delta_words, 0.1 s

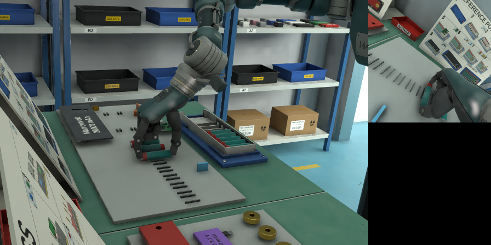R -32 390 865, 0 100 -1, -92 -1 -40, 40, tips 15 8 124, 15 83 125, 6 44 71, -10 40 64, -21 39 58. Base. Camera 419, 3 35 94, 100 -7 0

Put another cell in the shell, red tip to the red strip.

R right 1 up 1 close 15t501519498i501482498m500500497r500500497l501500497 B500500500
